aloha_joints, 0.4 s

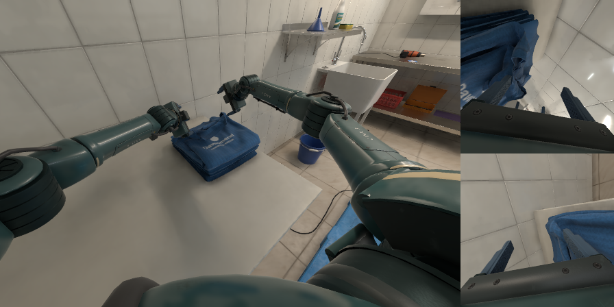R joints 85 37 -83 44 -96 37 85, 774 -368 981, 79 9 -60, -59 -15 -79, 99. L joints 88 -11 -102 39 -121 27 -20, 715 -155 972, 75 -45 -49, 60 14 79, 99. Torso joints 358. Base. Head -28 40. Camera 104 -40 1296, 68 -36 -64, -47 -88 0
[1.531, -0.194, -1.778, 0.674, -2.111, 0.468, -0.349, 0.90, 1.475, 0.645, -1.443, 0.761, -1.674, 0.640, 1.485, 0.90, 0.358, 0.000, 0.000, 0.000, -0.489, 0.698]

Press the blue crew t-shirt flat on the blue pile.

[1.538, -0.193, -1.798, 0.682, -2.222, 0.446, -0.262, 1.00, 1.465, 0.656, -1.432, 0.779, -1.686, 0.577, 1.496, 1.00, 0.358, 0.000, 0.000, 0.000, -0.488, 0.698]
